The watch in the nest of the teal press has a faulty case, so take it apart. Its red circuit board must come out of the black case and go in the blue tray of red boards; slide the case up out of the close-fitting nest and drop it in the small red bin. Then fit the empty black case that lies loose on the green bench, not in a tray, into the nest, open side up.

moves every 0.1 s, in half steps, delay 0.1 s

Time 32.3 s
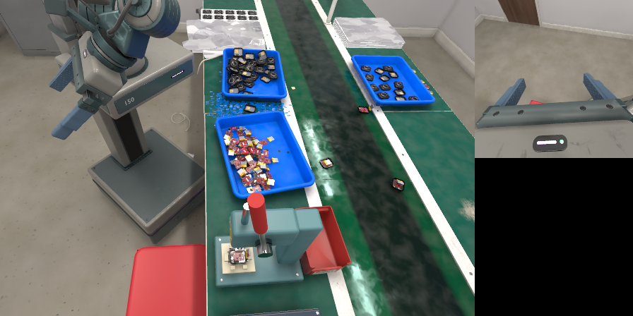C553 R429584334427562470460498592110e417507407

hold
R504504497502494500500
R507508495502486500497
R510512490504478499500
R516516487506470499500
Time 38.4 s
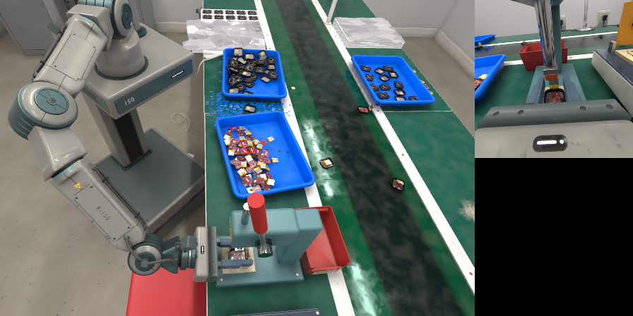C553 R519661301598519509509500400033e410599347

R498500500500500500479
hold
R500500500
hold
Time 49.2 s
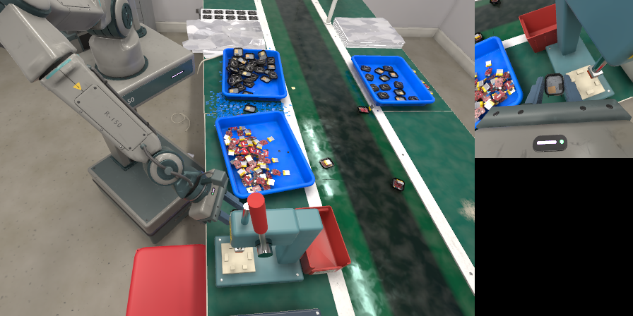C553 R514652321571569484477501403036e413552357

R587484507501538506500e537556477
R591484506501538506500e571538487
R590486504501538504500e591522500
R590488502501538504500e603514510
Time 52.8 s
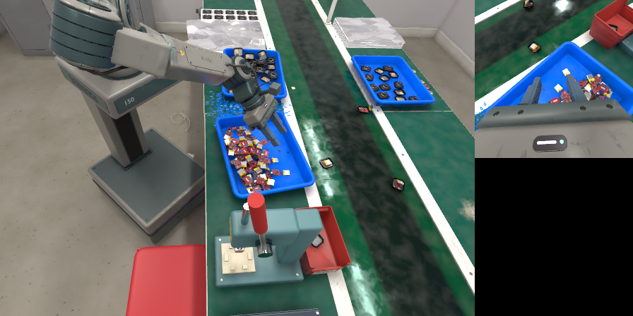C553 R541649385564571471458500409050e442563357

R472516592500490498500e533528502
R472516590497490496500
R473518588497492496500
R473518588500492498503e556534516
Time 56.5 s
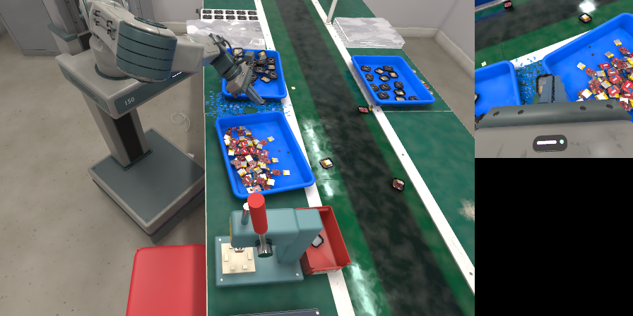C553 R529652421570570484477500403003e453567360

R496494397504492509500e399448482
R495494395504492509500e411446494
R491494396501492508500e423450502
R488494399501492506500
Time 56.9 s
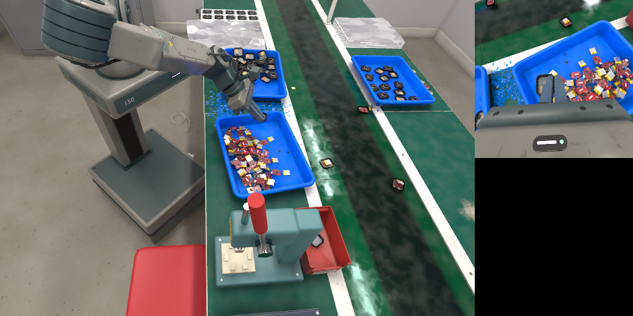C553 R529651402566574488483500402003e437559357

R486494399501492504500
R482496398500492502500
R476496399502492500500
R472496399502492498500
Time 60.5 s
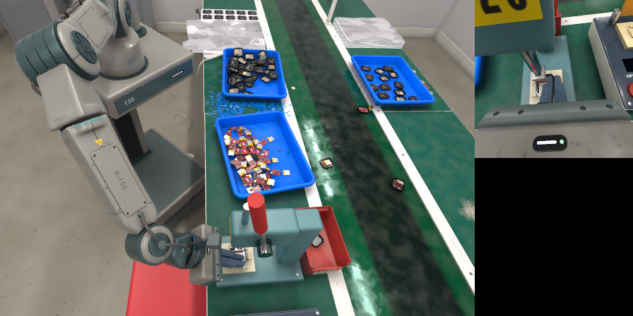C553 R513663297576565507509500400003e429572351

R500508500
hold
hold
R500500500500500500510
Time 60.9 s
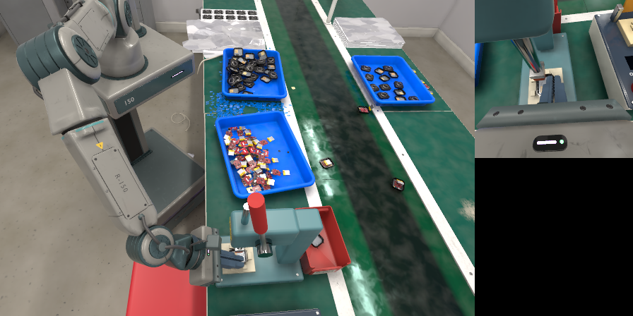C553 R513664297576565507509500400003e429573351

hold
hold
hold
R500496500
R498486500
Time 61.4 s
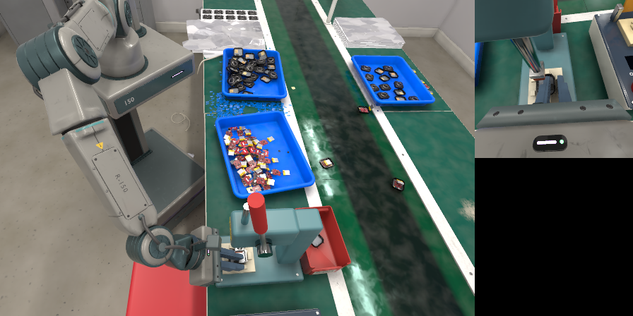C553 R513664297576565507509500400013e429573351

R488480500
R473480499500500500503
R457474496500500500513
R442462494
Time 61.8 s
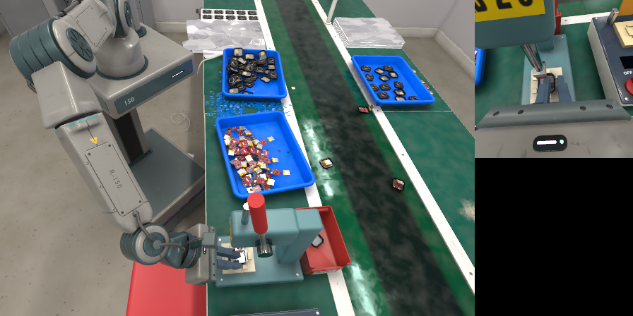C553 R509660296576565507509500400025e425568352

R436452495500500500517
R438448495
R449456497500498500507
R463468498
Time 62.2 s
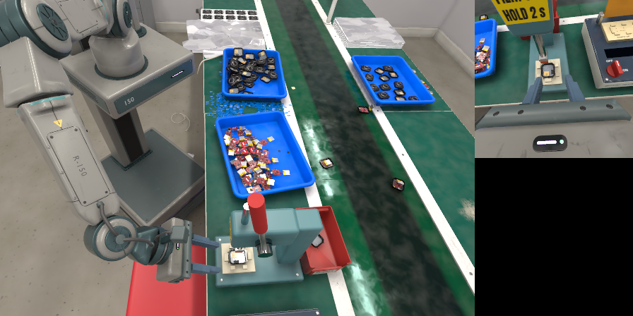C553 R497651295576565506508500400043e419561353

R479480498
R492492499
hold
hold
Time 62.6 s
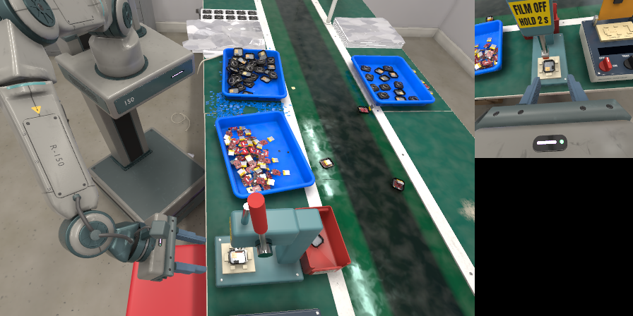C553 R492646295576565507509500400050e416557355

hold
hold
hold
hold
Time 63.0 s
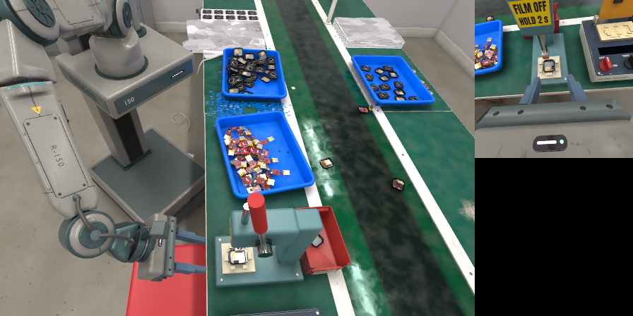C553 R492646295576565507509500400050e416557355

hold
hold
hold
hold
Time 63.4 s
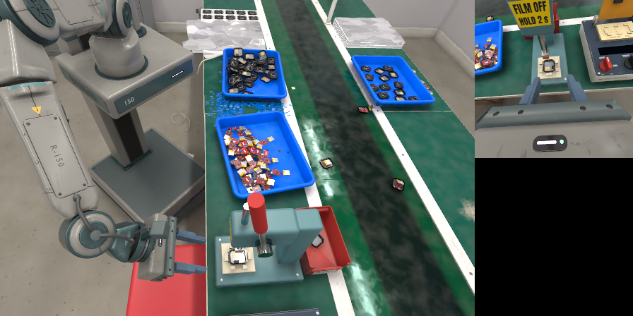C553 R492646295576565507509500400050e416557355

done
